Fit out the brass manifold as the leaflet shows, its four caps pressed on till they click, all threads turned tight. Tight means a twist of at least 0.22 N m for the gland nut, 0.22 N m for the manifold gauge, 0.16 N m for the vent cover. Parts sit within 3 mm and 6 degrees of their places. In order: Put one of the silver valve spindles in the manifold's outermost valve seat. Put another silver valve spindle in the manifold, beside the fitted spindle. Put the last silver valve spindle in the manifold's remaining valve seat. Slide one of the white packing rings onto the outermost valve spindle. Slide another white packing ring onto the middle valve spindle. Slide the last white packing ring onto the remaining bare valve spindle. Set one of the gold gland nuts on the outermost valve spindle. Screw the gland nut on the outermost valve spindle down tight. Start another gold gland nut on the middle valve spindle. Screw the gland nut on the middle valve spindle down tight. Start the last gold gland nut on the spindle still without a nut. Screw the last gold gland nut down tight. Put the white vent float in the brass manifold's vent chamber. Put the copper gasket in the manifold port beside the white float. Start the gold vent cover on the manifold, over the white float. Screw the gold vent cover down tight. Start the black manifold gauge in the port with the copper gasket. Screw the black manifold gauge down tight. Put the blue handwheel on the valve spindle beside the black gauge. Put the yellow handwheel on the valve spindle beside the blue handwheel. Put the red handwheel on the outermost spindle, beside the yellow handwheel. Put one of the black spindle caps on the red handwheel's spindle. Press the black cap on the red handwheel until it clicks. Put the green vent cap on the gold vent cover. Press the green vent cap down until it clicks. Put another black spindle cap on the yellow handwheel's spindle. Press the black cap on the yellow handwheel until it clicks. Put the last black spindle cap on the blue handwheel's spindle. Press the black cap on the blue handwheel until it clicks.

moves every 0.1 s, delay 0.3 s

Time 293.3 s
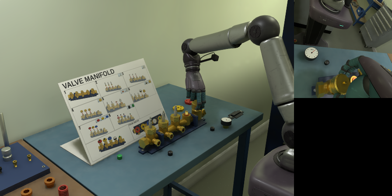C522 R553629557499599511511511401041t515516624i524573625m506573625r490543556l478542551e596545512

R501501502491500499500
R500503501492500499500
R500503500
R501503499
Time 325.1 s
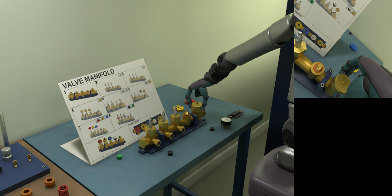C522 R553631558500600500428500569039t515518624i524572625m506573625r490543556l478542551e617530481

R502500499500523500500
R502500499500523500500
R502500499500523499500
R502499500500523499500t505533490m500482494
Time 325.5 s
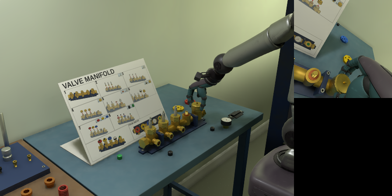C522 R553631558499600500449500586039t515519624i523572625m506573625r490543556l478542551e615530478

R502499500500523499500
R502500500500524499500
R502499500500524499500
R502499500500524499500
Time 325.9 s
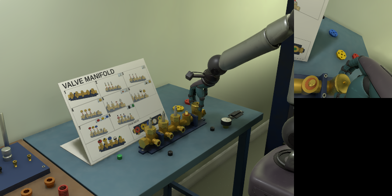C522 R553631558499600500474500597039t514519624i524572626m507574626r490543556l478542551e613530478

R502499500500522499500
R502499499500517499500t508533490
R502499499500513499500
R503499499500510500500
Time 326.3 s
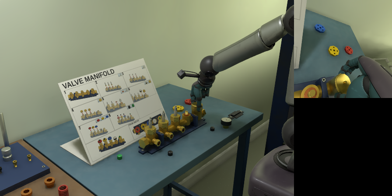C522 R553631558499600500498500600039t512519624i524572626m507574626r490543556l478542551e610531478

R502499499500509500500t510533490i497483495m498480493
R501499500500500500500
hold
R502499499t512533490
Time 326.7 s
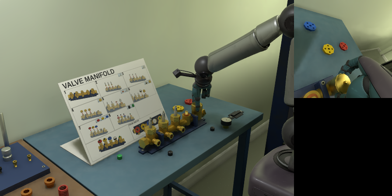C522 R553631558499600501513499599039t511519624i524572626m507574626r490543556l478542551e607531479

hold
hold
Rt511529492i498485496m499482494
R502498499t505514498i499493499m500492498
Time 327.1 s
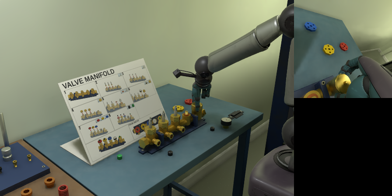C522 R553631558499600501511499599039t513519624i524572625m506574626r490543556l478542551e607531479

R502496499t500499500i500501500m500501500
R502493499t500498500i500503500m500502500
R502486500t500496500i499504500m499504500
R501480500500500500500t500491499i499509499m500509499r500499502l500499501
R502476500500499500500t501493500i499509500m500507499r500498506l501498505
R505476499500497500500t502497500i500505500m500503499r500499505l500499504
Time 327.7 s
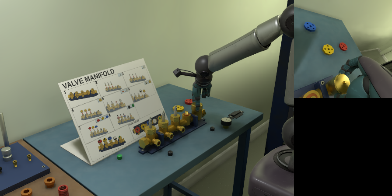C522 R553629558500600501512499599045t513516624i524576626m506577626r490543556l478542551e608531479

R513481498500492500500l500499503
R522488497500487500500i500499500m500499500r500500502l500500502
R531497495500480500500r500500502
R536503493500475500500r500500502l501500502
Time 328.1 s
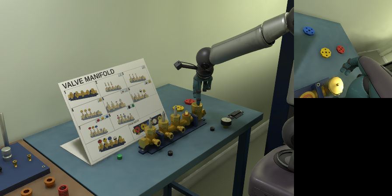C522 R553622558499600501510499600059t514510624i524584625m506584625r490541561l478540555e612530477

R537510491500472500500t500501500r500500502
R535514490499472500500r500500502l500500502
R532517490499472500500
R528518490500473500500r500499501
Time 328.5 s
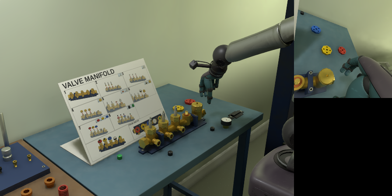C522 R565622556500600500481500598057t515510624i524583625m506583625r490541564l479540558e624530468

R525519490500474500500r500499501
R522519490501475500500l501499501e514501503
R521520490501475500500
R518519490501477500500
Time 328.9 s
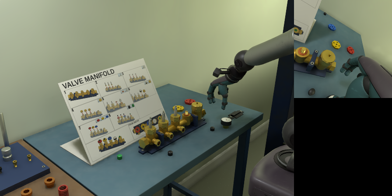C522 R574627553500600499454501589057t515511624i524583625m506583625r490541565l478540559e629530465

R515516492500481500500
R510510494500487500500
R506505497
hold
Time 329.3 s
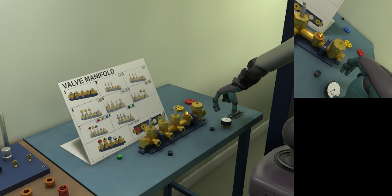C522 R582635549500600500429500570057t515511624i524583625m506583625r490540566l479539560e634531468

hold
hold
R499509501
R498518501
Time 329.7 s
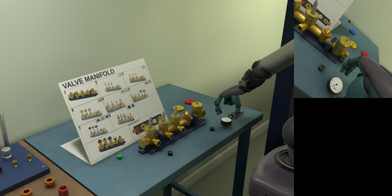C522 R583636548500600500425500566057t515511624i524583625m506583625r490540566l479539560e634531468

R498522501500500499500e446497508
R499519502e442499505
R500512502e458501503
Re479501502
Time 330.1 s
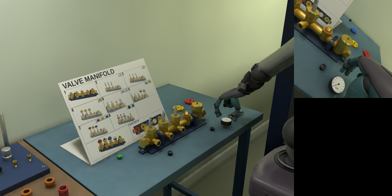C522 R582641548500600499425501566057t515511624i524583625m506583625r490540566l479539560e625530471

hold
hold
R501500499
Rt500505500i500495500m500495500
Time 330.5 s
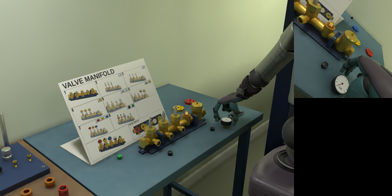C522 R582644549501600500425501566057t515511624i524583625m506583625r490540566l479539560e614530471

hold
Rt500505500i500495500m500495500
Rt500504500i500495500m500495500
Rt500504500i500495500m500495500
Rt500504500i500495500m500495500
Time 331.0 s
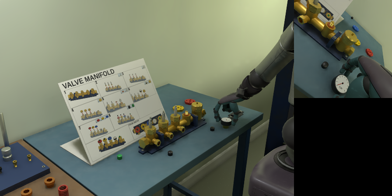C522 R582644548500600500425501566048t515515624i523579625m506578625r490540566l479539560e614530471

Rt500504500i500495500m500495500
Rt500499500i500499500m501500500
Rt501506499i500497499m500498499r500500499l500500499
Rt501514498i499495499m500495498r500500497l500500497
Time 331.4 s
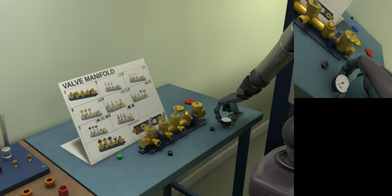C522 R582644548500600500425501566039t515518624i524572626m506572626r490540566l479539560e614530471

R501498500t501518497i499492499m500492498l501500497
R501492500i499492498r500500497l501501497
R500485500500499500500t501517497i499490498m500490498r500500497l501501497
R497477499500495501500r500500497
R495472500500489500500r500500497l500500498
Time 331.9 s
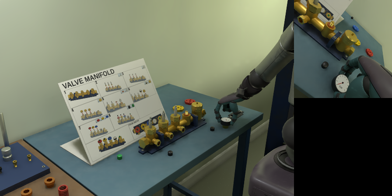C522 R582644548501600499425501566037t515520624i524572626m506572625r490540563l479539557e614530471

R491472499501482500500t501518496m499492497r500501497l500500498
R487477498500475499500
R484481497500469499500r500501498l500501498
R480483497500465500500e422500503
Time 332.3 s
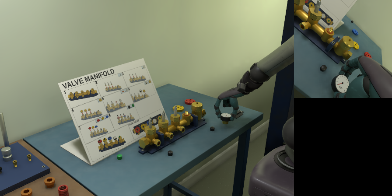C522 R581636548500600500420500560037t515520624i524571625m506571625r490540559l479540554e632530470

R478483497500462500500e414504506
R477485497500461501500r499501499l500501499e424509514
R478487497499460501500e442511520
R479488496499460501500e455512522
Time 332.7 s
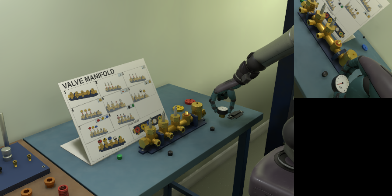C522 R575629547502600500404502526036t515520624i524571625m506571625r491541557l479541552e613530471

R479489496499460500500e463512522
R479489496500461500500e468512521
R479489497500461500500
R479489497500461500500
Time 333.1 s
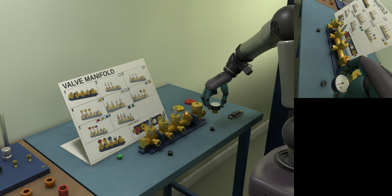C522 R567624546501600501402502479036t515520624i524571625m506571625r490542556l478542551e595534478

R479490498499461500500
R478490498499461500500
R478491499500461500500e476516517
R478491499500461500500e482514516
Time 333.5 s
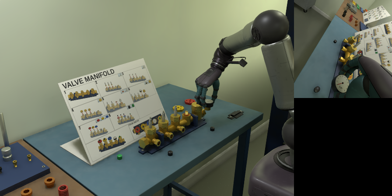C522 R559621545501600502423502436036t515520624i524571625m506571625r490542556l478542551e586538484

R478492500500461500500e490511520
R478493501499462500500e498507524
R479495502499463500500e500507525
R480498502499466500500e499509524
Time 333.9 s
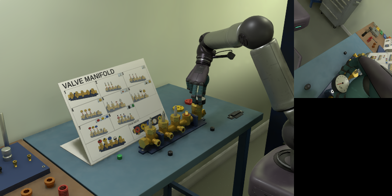C522 R552618545501600502456502410036t515520624i524571625m506571625r490542556l478542551e581542489

R483502501499470500500e497510521
R487506501499476500500e496510519
R492512501499484500500e498508516
R496516501499491500500e500506514
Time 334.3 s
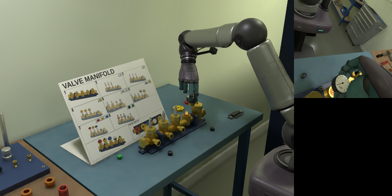C522 R544617546500600501505501400036t515520624i524571625m506571625r490542556l478542551e580545499

R499512500499496500500e501504510
R500506500500498500500
hold
hold
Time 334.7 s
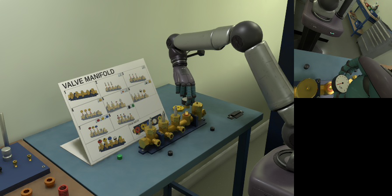C522 R540621546500600500524500403036t515520624i524571625m506571625r490542556l478542551e580548504

hold
hold
R502500499
R503501499e505499505
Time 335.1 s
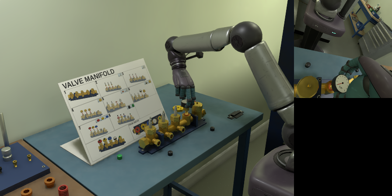C522 R540622546500600500525500403036t515520624i524571625m506571625r490542556l478542551e580548504

R503503499e506499506
R502504500e505500507
R501505500
R501505500
R501505500
R502505500
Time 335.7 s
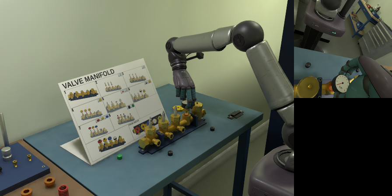C522 R541623546500600500525500403036t515520624i524571625m506571625r490542556l478542551e582547505

R501505500
R501504500
hold
hold
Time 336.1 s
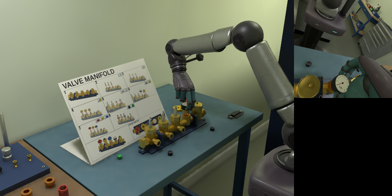C522 R541625546500600500525500403036t515520624i524571625m506571625r490542556l478542551e581548506

R501501500500506500500t500520496i499490498m501491498r500501499
R501501500500512500500t500521495i499489498m500490497
R501501500500522500500t500522495
R501501500500532500500t502522495
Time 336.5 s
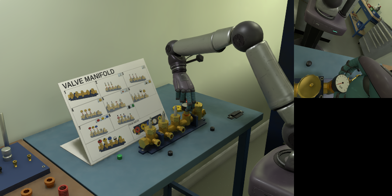C522 R541626546500600500524500403036t515520624i524572625m506572625r490542556l478542551e581548506

R501501500500545500500m500489497
R501501500500555501500e520483483
R501501500500562501500
R501501500500564501500
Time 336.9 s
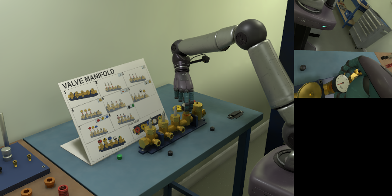C522 R541626546501600500497500400036t514520624i524571626m506572625r490543556l478542551e584546506

R501501500500565500500
R501501500500565500500
R501501500500565500500
R502501500500564501500
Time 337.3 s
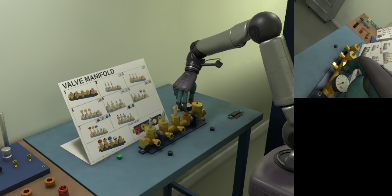C522 R540626546500600500425500434036t514520624i524571626m507572625r490543556l478542551e594538495

R502501500500559501500
R502501500501554500500
R502502500501548500500t504522495
R502501499501541500500
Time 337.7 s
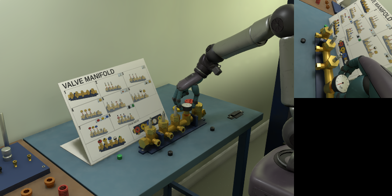C522 R540626546500600499400500504036t514520624i524571626m507572625r490543556l478542551e606532482

R502502499500535500500
R502502499500531500500
R501502499500529500500
R501502499500529500500e498500490
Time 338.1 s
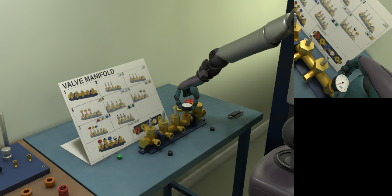C522 R541626546500600500415501553036t515521624i524572626m506572625r490543556l478542551e613530474

R501502499500530500500
R501502499500530500500
R501502499501530500500
R501502500500536499500
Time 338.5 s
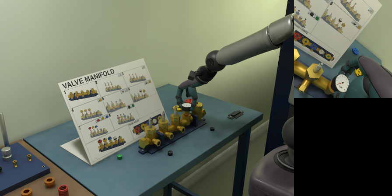C522 R541626546500600499439501579036t515521624i524572626m506572625r490543556l478542551e613530471

R501502500500546499500
R501502500500555499500e447512476
R501501500501560499500
R501501500501563499500
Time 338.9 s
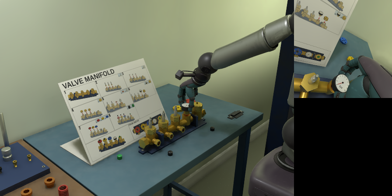C522 R541626546500600499476501597036t515521624i524572626m506572625r490543556l478542551e607531468

R501501500500564499500
R501502500500565500500
R501502500500565500500
R501502500500565500500
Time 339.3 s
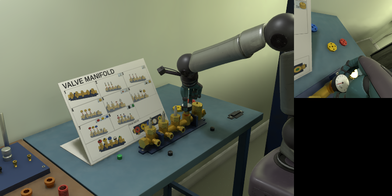C522 R541626546500600500539500592036t515520624i524572626m506572625r490543556l478542551e591536461

R501502500499565500500
R501502500499560500500
R501501500499552500500
R501501500499539500500
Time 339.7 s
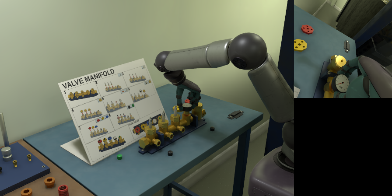C522 R541626546500600501592500538036t515520624i524572626m506572625r490543556l478542551e568548462

R501501500499523500500
hold
hold
hold
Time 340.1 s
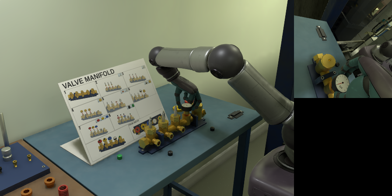C522 R541626546500600500598500481036t515521624i524572626m506572625r490543556l478542551e557558472

R501499500
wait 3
R501501500500498500500t503520495m500490497
R501502500500495500500t501509499i499495499m500495499
R502502500500487500500t500499500i500501500m500501500
R502501500500477500500t499497500i500503500m500503500
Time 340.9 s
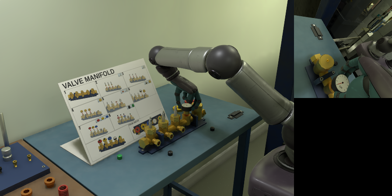C522 R541626546500600500597500476036t515521624i524572626m506572626r490543556l478542551e556559474

R502501500500461500500t499496500i500504500m500505500
R502500500500447500500t500493500i500508500m500508500r500499502l500499501
R502499500500438500500t500495500i500506500m500505500r500498506l501498505
R501499500501434500500t500498500r500500505l500499504
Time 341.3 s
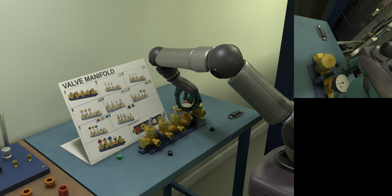C522 R541626546500600500600500495041t515518624i524574626m506574626r490543556l478542551e559556470

R501499500501433500500r500499503l500499503
R501499500501433500500t500501500i500499500r500500502l500500502
R501499500500433500500r500500502
R500499499500434501500r500500502l501500502
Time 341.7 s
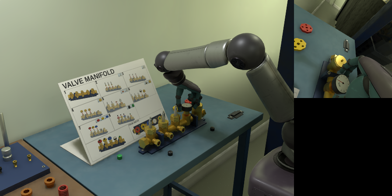C522 R541626546500600499578500563052t515513625i524581626m506580626r490542561l478540555e575544460

R500499499500439501500r500500502
R500499499501444501500r500500502l500500502
R501500499501451501500r500500502l500500502
R501499499501458501500
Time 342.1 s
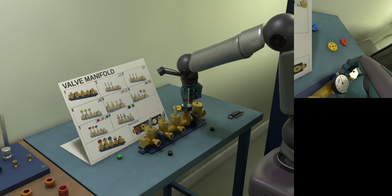C522 R541626546501600499510501600051t515513625i524580626m506580626r490541563l479540557e599533464

R501499500500465501500r500499501
R501498501500469501500
R501499501500470501500
R502499501501470501500e507500511
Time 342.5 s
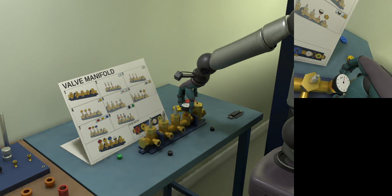C522 R540627546501600499458501591051t515513625i524580626m506580626r490541565l478539559e610531469

R502498500501469501500
R501498500500469500500
R500498500500468501500e497501515
R500499500500463501500
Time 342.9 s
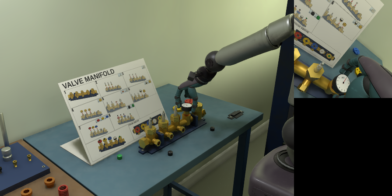C522 R540627546501600499425501567051t515513625i524580626m506580626r490540566l478539559e614530474

R501499500500454501500
R500499499500445501500
R500499499500439501500
R501500500500435501500
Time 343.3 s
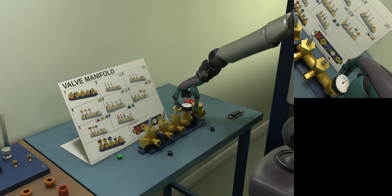C522 R541626546501600500405501531051t515513625i524580626m506580626r490540566l478539559e611531480

R502500500499434500500
R502500499499433500500
R503500499499433499500
R503500499500433499500
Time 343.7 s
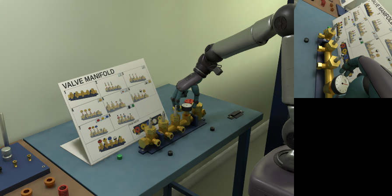C522 R540626546500600501408500460051t515513625i524580626m506580626r490540566l478539559e602535494

R503500500500433499500
R502500500500437499500
R502500500500447499500
R501500499500462498500
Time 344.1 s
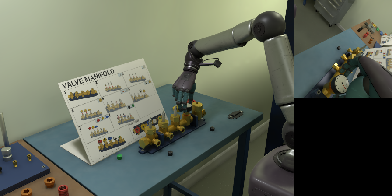C522 R540626546499600500465500406051t515513625i524580626m506580626r490540566l478539559e593543508

R502500500500478498500
hold
R501500500
hold
